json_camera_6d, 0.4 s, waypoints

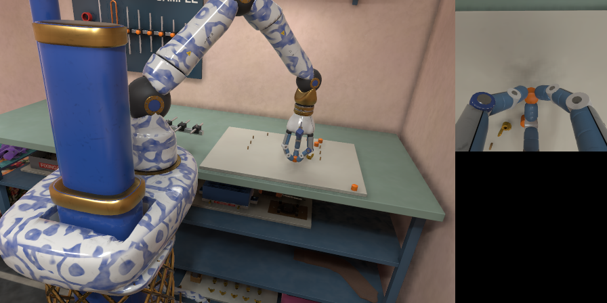R 224 16 1080, -7 91 42, -71 -34 62, 12, tips 0 -13 146, 12 7 146, -13 8 146. Base. Camera 500, 6 -91 -41
{"arm": {"position": [0.224, 0.016, 1.080], "rotation": [-0.703, 0.252, -0.665, -0.708, -0.339, 0.619], "gripper": 0.012, "thumb": [0.000, -0.013, 0.146], "index": [0.012, 0.007, 0.146], "middle": [-0.013, 0.008, 0.146]}, "base": [0.000, 0.000, 0.000]}

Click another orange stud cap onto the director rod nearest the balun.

{"arm": {"position": [0.169, -0.074, 1.077], "rotation": [-0.703, 0.250, -0.666, -0.708, -0.332, 0.623], "gripper": 0.000, "thumb": [0.000, -0.003, 0.141], "index": [-0.002, -0.001, 0.139], "middle": [0.001, 0.000, 0.139]}, "base": [0.000, 0.000, 0.000]}
